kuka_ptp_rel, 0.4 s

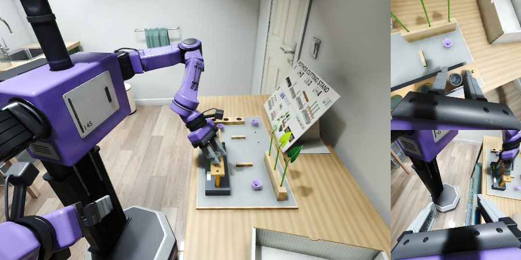R joints 120 93 71 109 96 130 -146, 345 -328 1107, -31 69 -66, 83 54 17, 94. L joints 97 36 75 117 33 79 55, 518 49 956, 55 -13 -82, -24 -97 0, 38. Torso joints 761. Base. Camera 642 -479 1449, -29 77 -57, 95 31 -6

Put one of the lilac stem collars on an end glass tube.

R: PTP_REL {A1 -0.04, A2 -0.19, A3 -0.05, A4 -0.15, A5 0.09, A6 -0.10, A7 0.04}
L: PTP_REL {A1 2.72, A2 2.41, A3 2.49, A4 -1.95, A5 6.16, A6 -2.37, A7 -7.49}
L: GRIP(61.4)
